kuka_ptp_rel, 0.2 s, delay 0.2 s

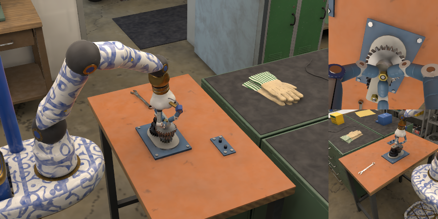R joints 59 28 71 117 -34 51 -138, 473 -2 104, 12 3 -99, -97 22 -11, 17, tips 0 -17 132, 14 8 131, -15 8 132. Torso joints 509. Base. Camera -28 -1233 1078, 31 76 -57, 92 -39 -2

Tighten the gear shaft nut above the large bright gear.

PTP_REL {A1 -1.80, A2 0.83, A3 -0.81, A4 -1.80, A5 0.22, A6 2.99, A7 0.09}
GRIP(18.8)
SET_thumb({thumb_x 0.0, thumb_y -1.3, thumb_z 0.0})
